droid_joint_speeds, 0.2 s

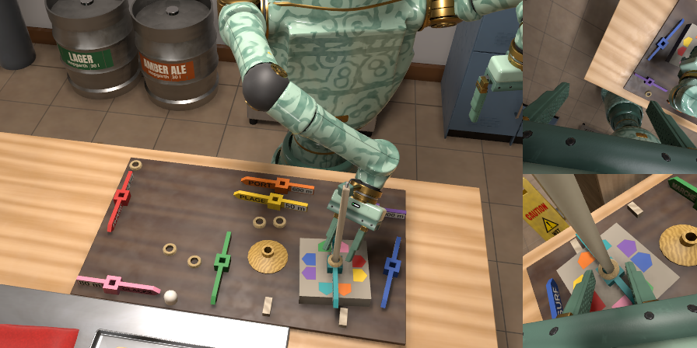R joints 109 -1 -127 88 -146 99 -75, 572 -72 868, 55 -44 -71, -62 -79 0, 44. L joints 143 43 -111 95 162 -120 89, 481 240 1153, 0 0 -100, 0 -100 0, 110. Torso joints 272. Base. Camera 1270 -294 1890, -67 6 -74, 9 100 -1

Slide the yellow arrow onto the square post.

[0.10, -0.07, 0.24, 0.25, 0.07, 0.45, 0.05, 0.69, -0.01, -0.01, 0.00, 0.00, -0.01, 0.01, 0.00, 0.00, 0.002, 0.000, 0.000, 0.00]
